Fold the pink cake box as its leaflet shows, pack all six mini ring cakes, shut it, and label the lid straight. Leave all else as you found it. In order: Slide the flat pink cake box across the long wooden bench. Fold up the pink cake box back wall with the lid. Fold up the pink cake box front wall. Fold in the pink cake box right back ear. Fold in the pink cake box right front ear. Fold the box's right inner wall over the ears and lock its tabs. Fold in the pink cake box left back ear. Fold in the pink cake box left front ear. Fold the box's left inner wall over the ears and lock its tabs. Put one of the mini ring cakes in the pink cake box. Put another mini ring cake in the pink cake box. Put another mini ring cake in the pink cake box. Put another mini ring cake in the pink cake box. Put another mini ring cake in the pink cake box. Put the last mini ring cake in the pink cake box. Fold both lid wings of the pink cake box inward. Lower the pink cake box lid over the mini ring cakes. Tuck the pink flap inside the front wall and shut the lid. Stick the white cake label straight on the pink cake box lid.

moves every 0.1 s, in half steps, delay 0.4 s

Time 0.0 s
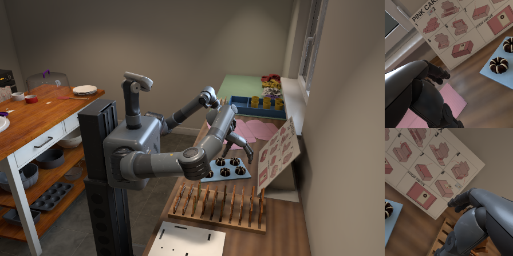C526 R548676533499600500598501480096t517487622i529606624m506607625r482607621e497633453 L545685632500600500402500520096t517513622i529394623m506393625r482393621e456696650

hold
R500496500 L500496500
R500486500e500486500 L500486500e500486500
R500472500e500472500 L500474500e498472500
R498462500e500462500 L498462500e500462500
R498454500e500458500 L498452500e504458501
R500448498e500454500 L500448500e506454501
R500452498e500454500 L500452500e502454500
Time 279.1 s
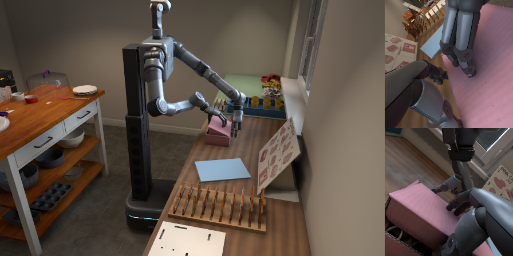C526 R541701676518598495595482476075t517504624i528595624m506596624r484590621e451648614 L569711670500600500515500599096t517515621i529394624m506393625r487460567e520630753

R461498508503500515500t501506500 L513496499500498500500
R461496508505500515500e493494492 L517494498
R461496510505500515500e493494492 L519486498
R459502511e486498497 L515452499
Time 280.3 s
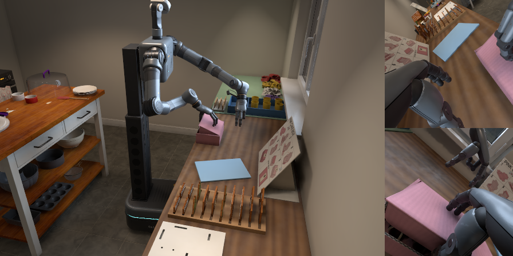C526 R526701680510600498597490476078t517502624i528595624m506597623r484590621e445647613 L574690675501600498508502600084t517506624i528408625m506402625r487460567e525625773

Rt501516501 L488490594489474502500t500492499i499512500m500512500
R498524500t501517500i499489501m500490501r500498500 L494494556494484501500t500489500i499512500m500512500e468492561
R498524500t501518500i499488501m500489501 L502500519t500488500i499512500m500512500
Lt500488500i499506500m500512500
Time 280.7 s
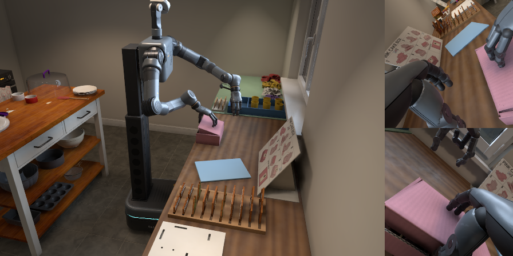C526 R525702680512599497596488475079t517501623i528595624m506598623r483591621e444648613 L570685697503599490486510598063t517497624i527420625m506416625r487460567e517628801

Rt501519500i499487501r500497500 Lt500489500i500505500m500506500
Rt501517500i499488501 Lt500489500m500505500
Rt501515500i499489501m500490501 Lt500489500
Rt501513500r500498500 L506504501t500492498i500505498m500506498r500500499
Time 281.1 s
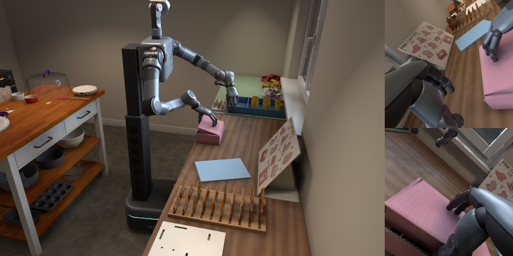C526 R525702680512599497596488475078t517503623i528595624m506598623r483591621e444648613 L568683707504599486476514596037t517486624i525434625m506431625r487460567e512627809

Rt501512500i499490501 L510504500t500499500i500500499m500501500r500501500
Rt500511501i499491501m500491501 Lt500498500i500500499m500501500
Rt500510501 Lt501488497i500504499m500504498r500500499
Rt500509501i499492501 Lt500499500i500499501m500498500r500499500
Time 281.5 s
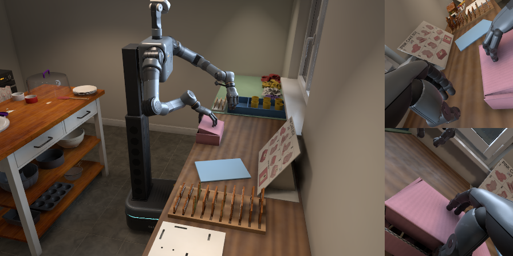C526 R525702680512599497596488475077t517503623i528595624m506598623r483591621e444648613 L568684707504599487476514596019t517473624i525437625m506437625r487460567e513627809

Rt501511501i499491501 Lt500496499i500501500m500501499
Rt501517500i499488501m500489501r500497500 Lt499505502i500496501m500496502r500500501
Rt501521500i499487501 Lm500498501
R498522500t501520500
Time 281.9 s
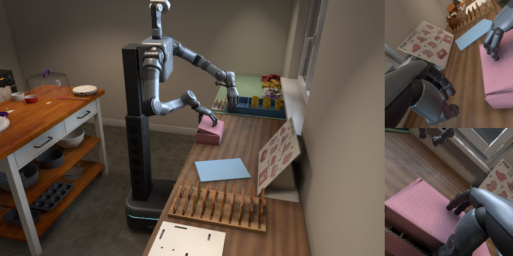C526 R525702680512599497596488475079t517501623i528595624m506598623r483591621e444648613 L569684707504599487476514596009t517466622i525440623m506441623r487460566e513627809

R498516500503500513500t500512501i499491501m500491502r500499501 L504504501
R500512498502500511500t500500501i500497501m500496502r500503501
R500508498502500509500t500495500i500500501m500497501r500505500
R500504498501500506500t500495500i500501501m500498501r499506500
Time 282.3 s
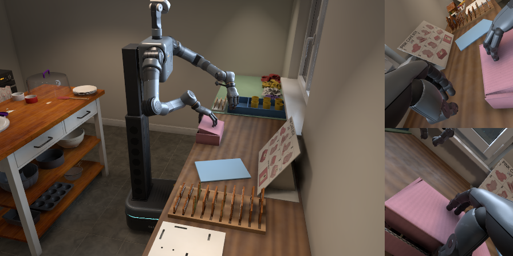C526 R525702680512599497596488475078t517502623i528595624m506598623r483591621e444648613 L569684707504599487476514596015t517469624i525437624m506438625r487460567e513627809

R498498498501500504500t501498500i500501500m500498501
R494490499502500502500i500501500
R489486502500498500500
R485484505t500502501
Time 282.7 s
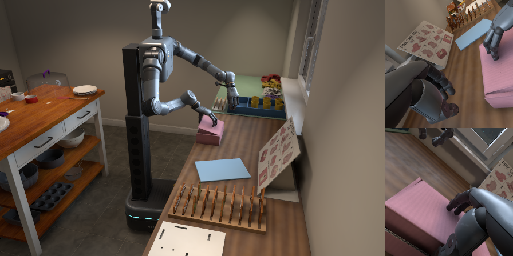C526 R525702680512599497596488475084t516496623i528596625m506598624r483594621e444648613 L569684707504599487476514596016t516469624i525437624m506437625r487460567e513627809

R478484506m500501500
R480486506
R489494504
hold
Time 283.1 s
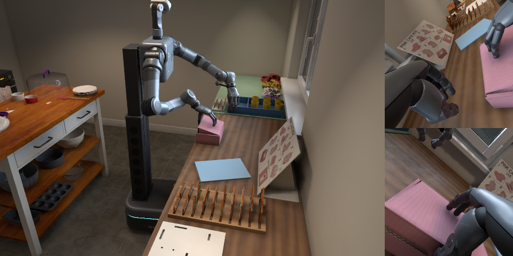C526 R524700680512599497596487476085t517495623i528597625m506596625r483597621e442647613 L569684707504599487476514596016t516469624i525437624m506437625r487460567e513627809

hold
R474490507501500504500e495496497
R450482514503500507500e482494496
R448494513502500509500e480498500
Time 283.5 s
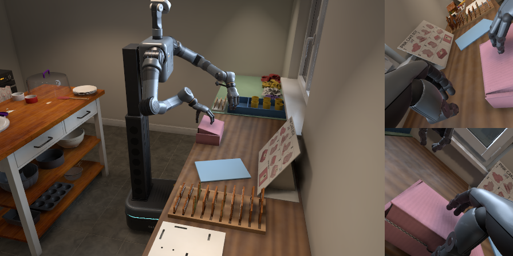C526 R521697681512599497596488476084t517497624i528597625m506597625r483597621e441647612 L569684707504599487476514596016t516469624i525437624m506437625r487460567e513627809

R461510510500500508500e485500503
R478524507501500504500
R491532502502500502500
R496534501m500499500
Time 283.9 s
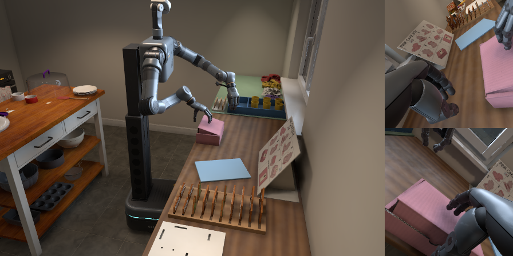C526 R515695682509600498597491476084t517497624i528597625m506597625r483597621e439646612 L569684707504599487476514596016t516469624i525437624m506437625r487460567e513627809

R496530501
R498526500m500499500
R498520500
R500514500
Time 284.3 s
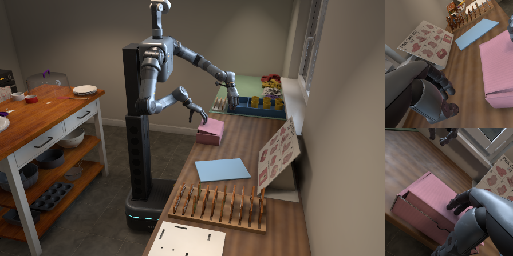C526 R509700683506600499597494476084t517497624i528597625m506598624r483597621e436646613 L569684707504599487476514596016t516469624i525437624m506437625r487460567e513627809

R500506500
hold
hold
R502494498498500491500m500498501 L507498497
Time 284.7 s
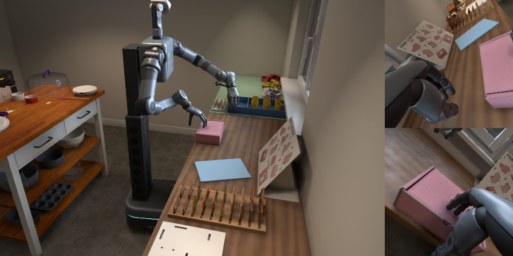C526 R509705684506600499597494476084t517497624i528597625m506598624r483597621e435647613 L569684707504599487476514596016t516469624i525437624m506437625r487460567e513627809

R507484495494500478500 L511496496
R516492493492500470500m500500501e498498498 L511496496
R520508494491500467500m500501500e504502501 L509496498
R524516493493500468500 L511496498
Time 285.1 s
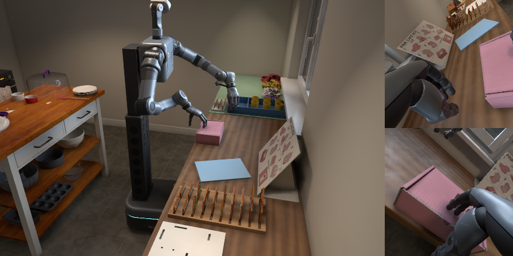C526 R509704683509600498597491476084t517497624i528597625m506597624r483597621e435647613 L570684707504599487476514596016t516469624i525437624m506437625r487460567e513627809

R526516493494500472500 L511496498
R530512492496498481500 L511496498
R535506491498498491500 L511496496
R537502490499500496500 L511496496
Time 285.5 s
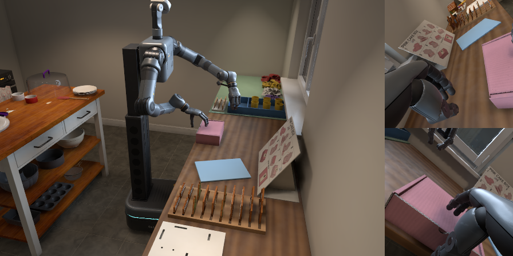C526 R514705682532594492591467477084t517497624i528597625m506597625r483597621e435647614 L572683706504599487476514596016t516469624i525437624m506437625r487460567e514626807

R537502490 L511496498
R537500492 L511496498
R537500492t500501500 L511496496
R537500490e525500497 L511496496
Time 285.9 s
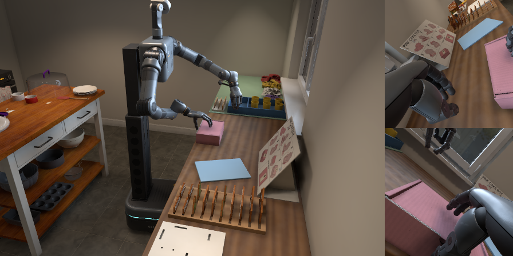C526 R522706680541591490588458478085t517496624i528597625m506597625r483597621e438648615 L574682706504599487476514596016t516469624i525437624m506437625r487460567e515626806

R535500489t500501499 L513496499
R535500489 L513496499
R528496492t499500500i500497500m500498500r500498500 L508494500
R501478496i499492500m500492500r501492500 L494488511500496500500
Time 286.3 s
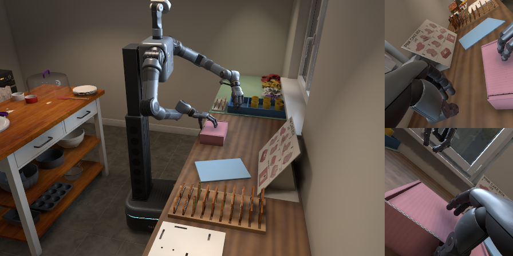C526 R530707678541591490588458478085t517495624i528597625m506597625r483597621e442649615 L577681705504599487476514596016t516469624i525437624m506437625r487460567e517625804

R469458499t500500501i499488500m500488500r501489500 L482480525500492500500
R463436490498500498500i499488500m500488500r501489500e475472472 L475474531500492500500
R475422474497500495500i499488500m500488500r501489500e481460463 L472474533500492500500
R500430455497502493500i499488500m500488500r501488500e489454459 L475476531500494500500
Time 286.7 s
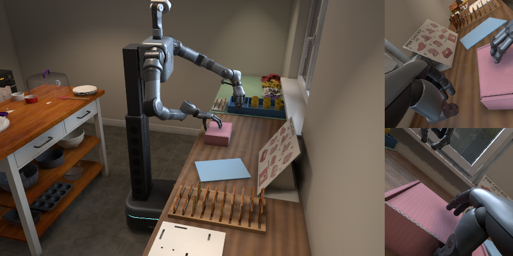C526 R535706676541591490588458478084t517495623i528596625m506596625r483596621e445649615 L578680705504599487476514596016t516469624i525437624m506437625r487460567e517625804

R524442438499502494500t500499500i499488500m500488500r501488500 L477478530500494502500
R538450430499500494500i499489500m500488500r501488500 L479478530500492502500
R542452429497500493500t500512501i500496499m500499499r500495500 L477478530500492500500
R540452429497502493500t500502500i500498500m500498500 L475474531500492500500
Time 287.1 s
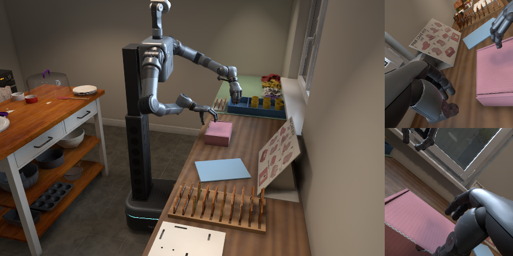C526 R530690671544589489586455478067t517495624i526579625m506579625r484580621e440640607 L572674713505599487470514594016t516469624i525437624m506437625r487460567e512622814

R538450430497502493500t500505499i500498500m500498500r500498500e505438466 L474474533500492500500
R538452430497502493500t500506499m500496500e506436471 L475476531500492500500
R539456435497502493500t500509499m500497500 L478478528500494502500
R525472460t500511500 L488488518
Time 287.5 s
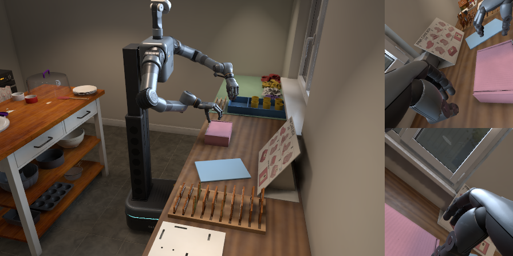C526 R539679655548587488584451478053t517501625i526570624m506572624r485570621e440628598 L567669720505599487464514592016t516469624i525437624m506437625r487460567e506619822

R507492485500500498500t500513500
R500500498t500514500 L500500500
Rt500514500
Rt501513498i499493498m500496499
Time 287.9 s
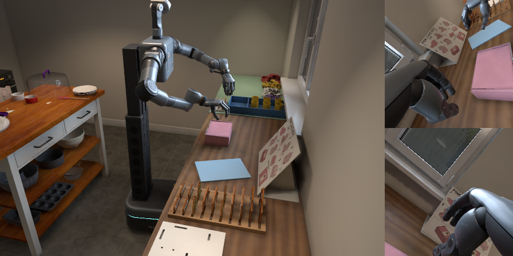C526 R546670642551585486582447478043t517508624i525568625m506568625r486568621e441616593 L563665725506599487460514591016t516469624i525437624m506437625r487460567e501615828

Rt502525493i499485495m500492497
Rt500502500i500501500m500501500 L498500500
Rm500503501 L496498499
hold
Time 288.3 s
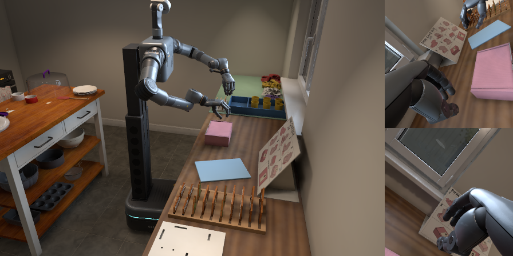C526 R546670642551585487582447478026t517524623i525567624m506567625r486568621e440616593 L563665725505599487460514591016t516469624i525437624m506437625r487460567e501615828

hold
hold
B500500498
B500500494
